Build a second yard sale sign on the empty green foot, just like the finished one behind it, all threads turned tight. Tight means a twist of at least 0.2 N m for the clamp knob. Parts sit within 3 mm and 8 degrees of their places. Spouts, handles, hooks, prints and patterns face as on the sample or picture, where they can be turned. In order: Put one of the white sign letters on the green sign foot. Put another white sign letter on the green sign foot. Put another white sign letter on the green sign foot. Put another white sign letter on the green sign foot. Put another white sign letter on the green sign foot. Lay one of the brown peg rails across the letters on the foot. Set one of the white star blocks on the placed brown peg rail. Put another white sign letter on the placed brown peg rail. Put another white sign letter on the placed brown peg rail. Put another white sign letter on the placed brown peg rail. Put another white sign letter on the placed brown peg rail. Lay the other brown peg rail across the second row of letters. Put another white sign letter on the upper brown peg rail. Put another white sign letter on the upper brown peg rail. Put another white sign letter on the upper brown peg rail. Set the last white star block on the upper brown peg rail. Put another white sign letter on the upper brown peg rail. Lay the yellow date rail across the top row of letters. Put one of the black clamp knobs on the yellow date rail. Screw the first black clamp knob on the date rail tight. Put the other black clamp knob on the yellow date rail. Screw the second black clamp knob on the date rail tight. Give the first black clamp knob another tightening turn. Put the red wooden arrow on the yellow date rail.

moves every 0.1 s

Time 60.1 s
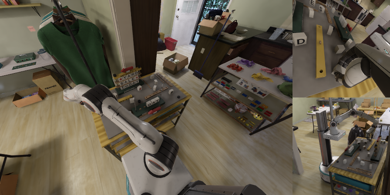C548 R404683376500600509600501491022t522546676i533590678m509589677r486557591l470556582e451575320 E469549

Rm500487495r500500496l501501496
Rt502524492i498487496r500500496
Rr500501496l500501497
Rr500501496l500501497
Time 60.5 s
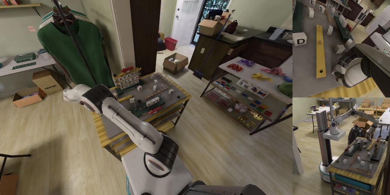C548 R404683376500600509600501491021t522546676i533589678m509588677r486557586l470557578e451575320 E469549

hold
Rr499501496l500501497
R502497500
R504490500500499500500
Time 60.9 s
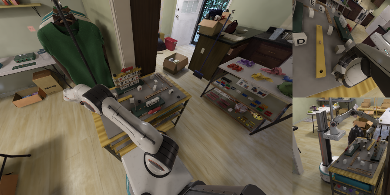C548 R404683376500600509600501491021t522546676i533589678m510588677r486558581l469559574e451575320 E469549

R507481502500496500500r500502498l500501498
R515475505501491501500
R523474507501486502500
R527477508500483502500r499502499
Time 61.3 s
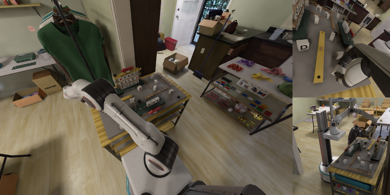C548 R410674378497599510600503505021t522546676i533589678m510588677r486560580l469560572e458563317 E469549

R528480509501482502500
R529484510501483502500
R529485510500483502500
R529486510500482502500
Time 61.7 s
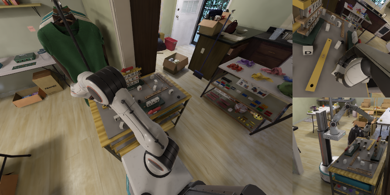C548 R422666383490599508595507532021t522546676i533589678m510588677r485561579l469560572e471549312 E469549

R527486510501483502500
R528486511501482502500
R528487511500482502500
R528487510500482502500
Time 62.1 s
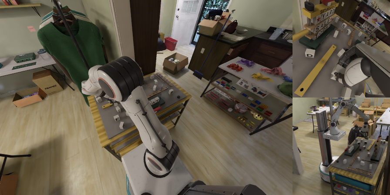C548 R432662387485599506584509554021t522546676i533589678m510588677r485561579l469560572e485539307 E469549

R527487510500483502500
R526488509500483502500
R527488510500483502500
R526489509500483502500
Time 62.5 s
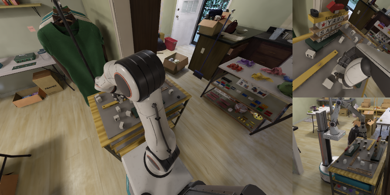C548 R444656392481598499563513576021t522546676i533589678m510588677r485561579l469560572e497533301 E469549

R526489509499482502500
R526489508499482502500
R526490508500483501500
R526491507500483501500
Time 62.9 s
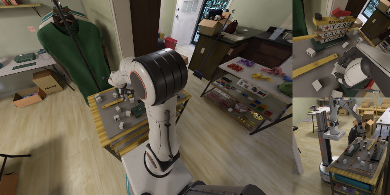C548 R455652395480598492540515590021t522546676i533589678m510588677r485561579l469560572e507530296 E469549

R526491507500482501500
R527492505500482500500
R526493504501482499500
R525495503501483499500
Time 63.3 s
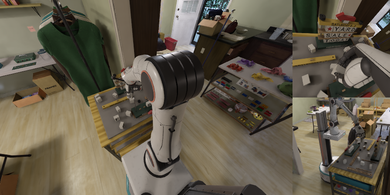C548 R465650397482597487517516597021t522546676i533589678m510588677r485561579l469560572e512529292 E469549

R523497501501484500500
R522498500502485500500
R523499498503485499500
R523501496503485499500
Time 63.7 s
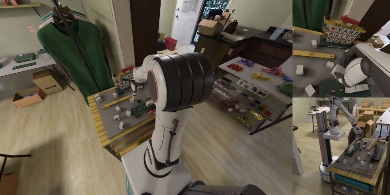C548 R476649397487598485490513599021t522546676i533589678m510588677r485561579l469560572e515528290 E469549

R522503494503485499500
R522504493503485499500
R521506491504486500500
R521508490505486500500
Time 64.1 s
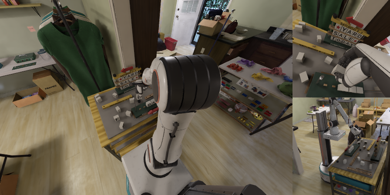C548 R485651395490599488468508594021t522546676i533589678m510588677r485561579l469560572e517528288 E469549

R520510489505487500500
R519513488505488500500
R518516488505488500500
R513517491504491501500
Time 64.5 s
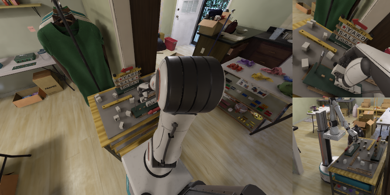C548 R494656390492600495450500587021t522546676i533589678m510588677r485561579l469560572e518528288 E469549

R509517494502495501500
R505511497501497500500
hold
hold
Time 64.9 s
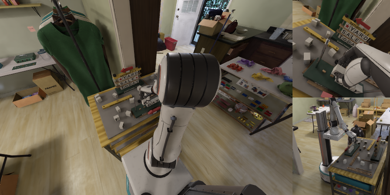C548 R496661389491600497446498584021t522546676i533589678m510588677r485561579l469560572e519528291 E469549

hold
hold
hold
R498500499
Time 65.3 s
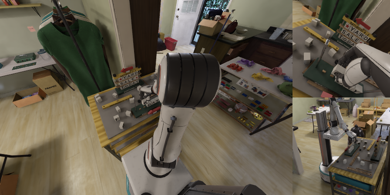C548 R496661389491600497446498584021t522546676i533589678m510588677r485561579l469560572e519528291 E469549

hold
hold
hold
R500501500
R500504501
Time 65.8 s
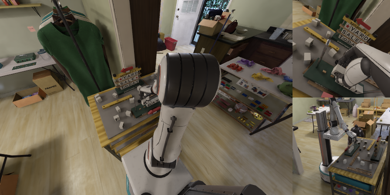C548 R495662389491600497446498584021t522546676i533589678m510588677r485561579l469560572e518528292 E469549

R500512500
R500520499
R500525499
R500524499
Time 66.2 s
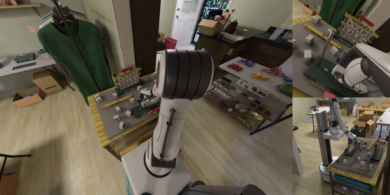C548 R495669389491600496446498584021t522546676i533589678m510588677r485561579l469560572e519530299 E469549

R501517499
R501510499501500499500
R500507499
R500507499
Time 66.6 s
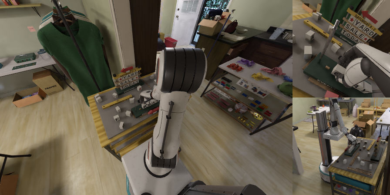C548 R495675389492600497446498584021t521546676i533589678m510588677r485561579l469560572e519531304 E469549

R500504499
R500501499
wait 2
Rt502513496i499494498m499494498
R500500499t499500500i500499500m500499500
Rt500499500i500501500m500501500
R500499499t500499500i500502500m500502500
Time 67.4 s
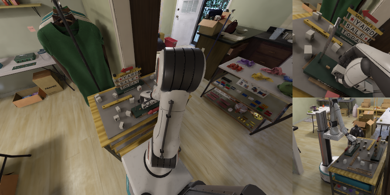C548 R495676389492600497446498584024t521544676i534590678m510589678r485561579l469560572e519531305 E469549

Rt500498500i500502500m500502500
Rt500498500i500503500m500502500
Rt500495500i500505500m500505500r500498505l501498504
Rt500495500i500504500l500498504
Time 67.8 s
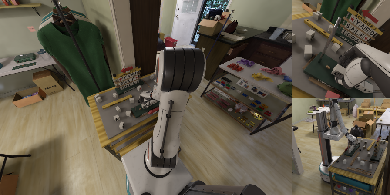C548 R495676389492600497446498584032t521541676i534595678m509594678r486560582l469558574e519531305 E469549

Ri500502500r500497510l501497508
R501498500t500497500i500501500m500502500l500499505
R501490500t500492500i500506500m500507500r500500505l501500505
R502480502t500487500i500512500m500512500r500500503l501500502
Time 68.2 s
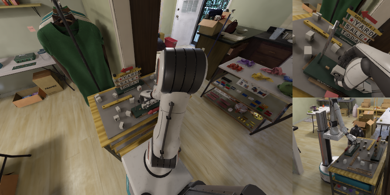C548 R495673389492600497446498584044t521534676i534599678m509600678r486558590l469557581e519531303 E469549

R505469507501500499500t500487500i500513500m499512500r500500503l501500502
R509462513502499497500i500508500r500500503l500500502
R514465525503499495500r500500502l500500502
R517473537503499494500m500501500r500499502
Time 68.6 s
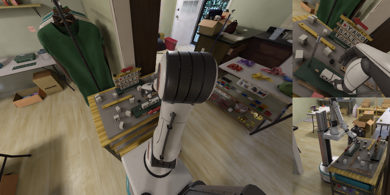C548 R499660395496600500445497583064t521524676i534609678m509609678r486558593l469557583e519529294 E469549

R516484545503498494500r500499501l501499501
R512492548504498494500l501499501
R509497550504498494500
R507499551505498494500
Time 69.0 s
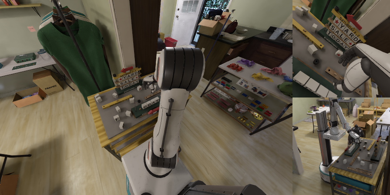C548 R506656416505600504442499582065t521523676i534609678m509610678r486557594l470556584e520532306 E469549

R505501549505499495500
R505502550505499495500
R505502551505498495500
R505503551506498495500
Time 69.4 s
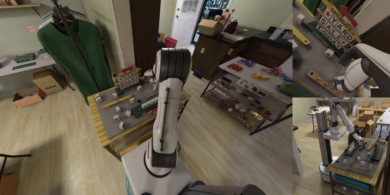C548 R509657442513599510440500580065t521523676i534609678m509610678r486557594l470556584e520539322 E469549

R505503550506499495500
R506504548506499495500
R506504550507498494500
R505505550507498494500
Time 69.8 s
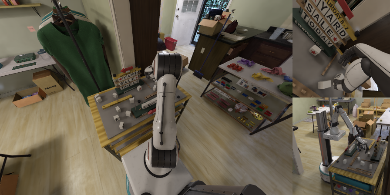C548 R513659464521596517439500579065t521523676i534609678m509610678r486557594l470556584e520549336 E469549

R503506549506498494500
R502508549507497494500
R498510548508497493500
R494512548508497492500
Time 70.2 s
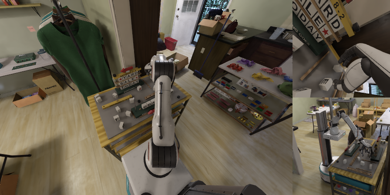C548 R514662483529593524436500577065t521523676i534609678m509610678r486557594l470556584e519563350 E469549

R490516545507497493500
R491519540507498493500
R495518528506498495500
R497514517
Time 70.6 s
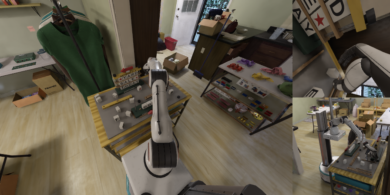C548 R512670502537587531434501575065t521523676i534609678m509610678r486557594l470556584e516581360 E469549

R499507507
hold
hold
hold
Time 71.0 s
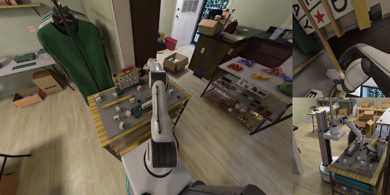C548 R512671503537587533434500575065t521523676i534609678m509610678r486557594l470556584e516584361 E469549

R503505501t500503500i500498500m500497500
R506512505501499500500t500508500i500492500m500492500
R508520507t500512500i500488500m500488500
R509522508t500511500i500488500m500488500
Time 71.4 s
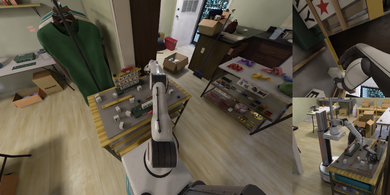C548 R515678506537587533433500574047t521532676i534600678m509600678r486557594l470556584e517589363 E469549

R509520507t500509500i500488500m500488500
R507514505t500509500i500488500m500488500
R503506502t500509500i500490500m500495500
Rt500509500i500495500m500495500
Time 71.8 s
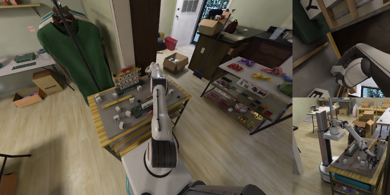C548 R517684508537587533433500574025t521542677i534587678m509589678r486557594l470556584e518597365 E469549

R500498499t501502499i500498499m500497499
Rt502511496i499493497m500492497r500501496l500500497
Rt503521493i498488496m500488495r500500496l501501496
Rt502525492i498488496m499488495r500500496
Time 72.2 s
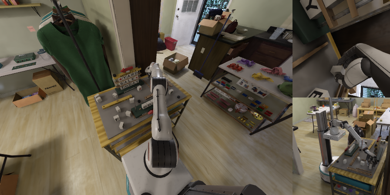C548 R517684508537587534433500574022t522543676i534586677m509586677r486557590l470556581e519597365 E469549

Rt502525492i498487496m499488495r500500496l501501496
R499497498m499488495r500500496
Rr500501496l501501497
Rr500501496l500501497
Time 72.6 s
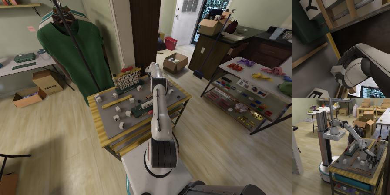C548 R517683508537587534433499574021t521543676i534586677m509586677r486557587l470557578e518597365 E469549

hold
Rr500501496l500501497
R500494498500501500500
R499484495500503500500r500501497l500501497
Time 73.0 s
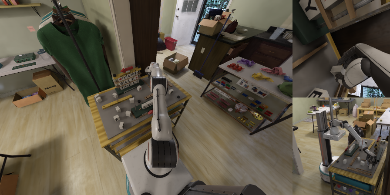C548 R517682508537587533434500575021t521543676i534586677m509586677r486558582l469559574e518596365 E469549

R497476491500506500500
R495471485499511500500r499502498
R494473480498514500500
R492475479498516500500
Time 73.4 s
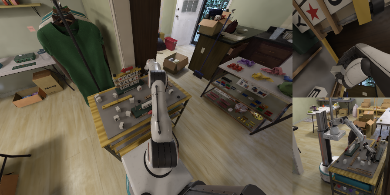C548 R515671501541587525448500585021t521543676i534586677m509586677r486560580l469559572e515583361 E469549

R493479479498516500500
R493481478498517500500
R494481476498519500500
R493482476499519500500
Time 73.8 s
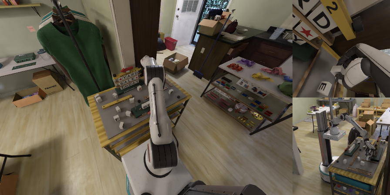C548 R513663491545589512472501596021t521543676i534586677m509586677r485560580l469559572e510573356 E469549

R494484476499519500500
R494486475498519499500
R494487475498519499500
R495488475499519500500
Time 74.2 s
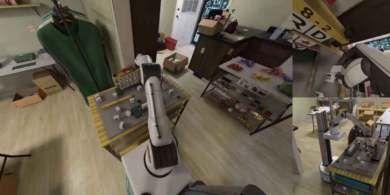C548 R511658480545589499500501600021t521543676i534586677m509586677r485560580l469559572e505567351 E469549

R495488475499519500500
R495490475499519499500
R494492476499519499500
R495492475499519499500
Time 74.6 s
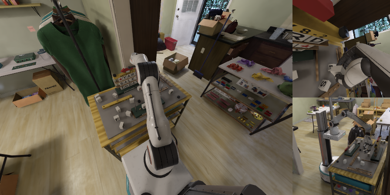C548 R509654469542590487528501596021t521543676i534586677m509586677r485560580l469559572e501564349 E469549

R496493475499519499500
R496493475499519500500
R495494475498519500500
R495495475498519499500
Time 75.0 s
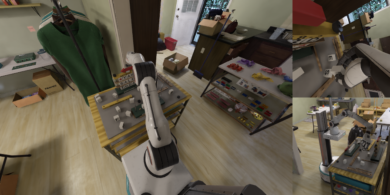C548 R507651459537590477551501586021t521543676i534586677m509586677r485560580l469559572e498564348 E469549

R496496475499519499500
R496496475499520499500
R496497476498519499500
R495498475498519499500
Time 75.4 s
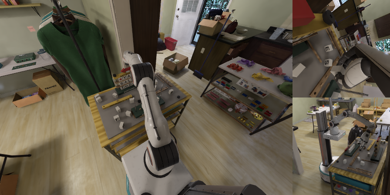C548 R504650447528590467576500565021t521543676i534586677m509586677r485560580l469559572e495565348 E469549

R495497475498519499500
R495498475498519499500
R496499475498520499500
R496500475498519499500
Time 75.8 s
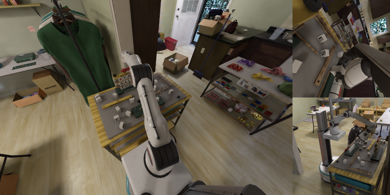C548 R502649438520590461590500545021t521543676i534586677m509586677r485560580l469559572e494567349 E469549

R495499475498519499500
R495500475498519499500
R495500476498519499500
R496501475498519500500
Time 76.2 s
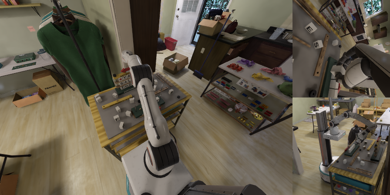C548 R499649427507589456599499514021t521543676i534586677m509586677r485560580l469559572e494569350 E469549

R495501475498519500500
R496502475497519500500
R496503475497519500500
R496503475498519500500
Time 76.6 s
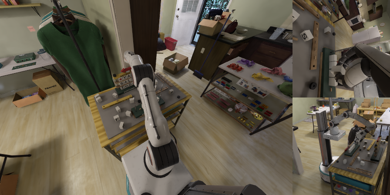C548 R497650418496589454599499489021t521543676i534586677m509586677r485560580l469559572e496568350 E469549

R495503474498519500500
R495503474498519500500
R495504474497519500500
R496504474497519501500
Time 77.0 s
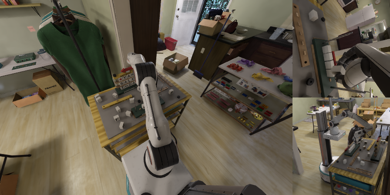C548 R493652406482588456591498458021t521543676i534586677m509586677r485560580l469559572e498565349 E469549

R496505475498519501500
R495506474499519501500
R495506474499519501500
R496506473498519501500
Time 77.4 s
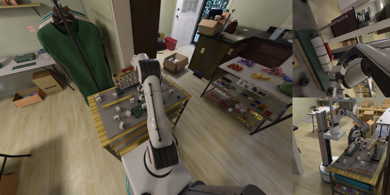C548 R491655396469588463575498434021t521543676i534586677m509586677r485560580l469559572e503559345 E469549

R496508474498519501500
R495510474499519501500
R495511476499517502500
R497512481499513501500
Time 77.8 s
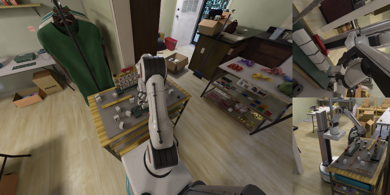C548 R488659386460587470557498418021t521543676i534586677m509586677r485560580l469559572e507554341 E469549

R498512488500508501500
R499508493500504501500
hold
hold
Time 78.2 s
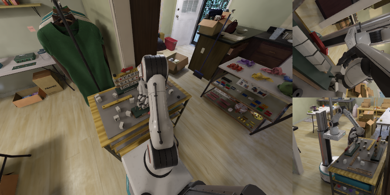C548 R487663383457586473551499414021t521543676i534586677m509586677r485560580l469559572e508553340 E469549

hold
R500499499
hold
R499499499
R498501497501499500500
R497506497
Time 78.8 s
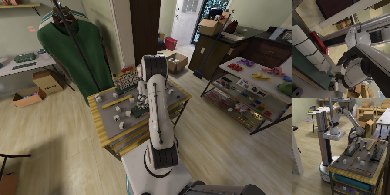C548 R487663383457586473551499414021t521543676i534586677m509586677r485560580l469559572e508552340 E469549

R498514498
R500521498501500499500
R501524498
R501521499
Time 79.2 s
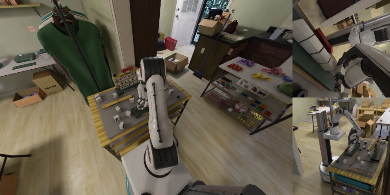C548 R486673383458587474552499414021t521543676i534586677m509586677r485560580l469559572e507555342 E469549

R501513499
R501508499
R501506499
R500506499
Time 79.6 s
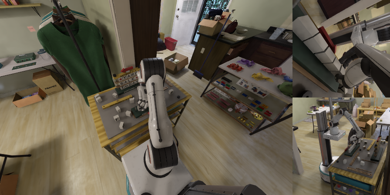C548 R487677383458587474552499414021t521543676i534586677m509586677r485560580l469559572e507557344 E469549

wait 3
Rt501514497i498492498m500493498
R500499499t500501500i500499500m500499500
R500498499t500499500i500501500m500501500
R500498499t500499500i500502500m500502500
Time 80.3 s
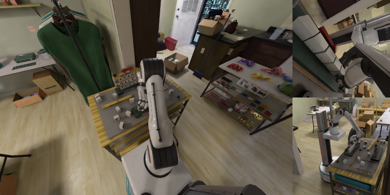C548 R487677383458587474552499414024t521542676i534587678m509587678r485560580l469559572e506558345 E469549

Rt500499499i500502499m500502499
Rt500498500i500503500m500502500
Rt500495500i500507500m500507500r500498503l500499502
Rr500499505l501497507
